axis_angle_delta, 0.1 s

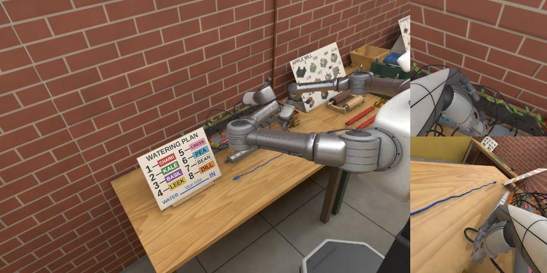R 698 -184 26, 0 0 -100, -20 98 0, 0, tips 19 44 123, 19 57 125, 7 48 68, -11 47 60. L 793 -9 257, 35 -64 -69, -85 -53 6, 11, tips 17 -31 122, 18 -71 124, 7 -47 80, -11 -44 71. Base. Camera -166 865 1003, 70 -39 -60, -56 -82 -12

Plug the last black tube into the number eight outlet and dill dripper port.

right position: 0.1 0.0 -0.2; rotation: -0.84 0.02 0.55 0.3; gripper: 0.0; thumb: 0.3 2.4 -1.4; index: 0.6 -2.4 -1.8; middle: 0.0 0.0 0.0; ring: 0.0 0.0 0.0
left gripper: 1.1; thumb: 0.0 0.0 0.0; index: 0.0 0.0 0.0; middle: 0.0 0.0 0.0; ring: 0.0 0.0 0.1
base: 0.0 0.0 0.0
